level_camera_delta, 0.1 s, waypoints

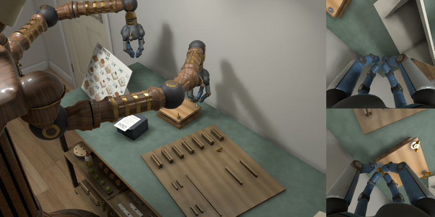R 118 1082 1513, 0 100 0, -82 0 57, 29, tips 0 -25 179, 18 0 176, 0 25 179, -17 0 176. L -204 955 1783, 0 100 0, -70 0 -71, 16, tips 0 18 179, 18 0 179, 0 -18 178, -18 0 179. Base. Camera 1193, -3 60 80, 100 5 0

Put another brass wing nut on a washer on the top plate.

R500501500500499500485t500505498i500500500m500493497r500500500 L500500500500502500499t500500500i500500500m500500500r500500500 B500499500
